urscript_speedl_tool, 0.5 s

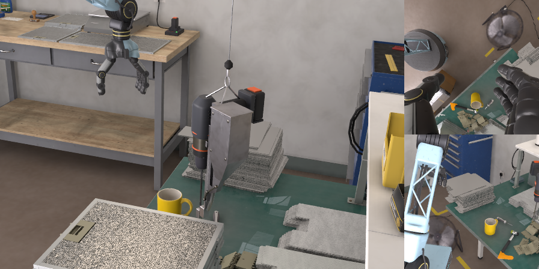R -254 634 1791, 0 100 0, 92 0 40, 116, tips 0 -74 176, 30 66 178, 0 66 178, -30 66 178. Camera 977, 2 41 91, 100 -4 0

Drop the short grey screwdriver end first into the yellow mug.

speedl(in_tool([-0.198, 0.103, 0.088, 0.00, 0.00, 0.22]), a=5)
rq_move(120)
set_thumb([0.000, 0.025, 0.000])
set_index([0.000, -0.035, 0.000])
set_middle([0.000, -0.035, 0.000])
set_ring([0.000, -0.035, 0.000])
